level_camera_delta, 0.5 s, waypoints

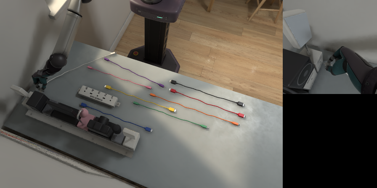R -569 963 488, -19 85 -49, -93 0 36, 1, tips 16 36 124, 16 58 125, 7 46 62, -10 43 56, -22 42 51. Base. Camera 1797, -1 90 43, 100 1 0

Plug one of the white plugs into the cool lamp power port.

R496500492500501501499t501512497i502488496m500500500r500500500l500500500 B500500500
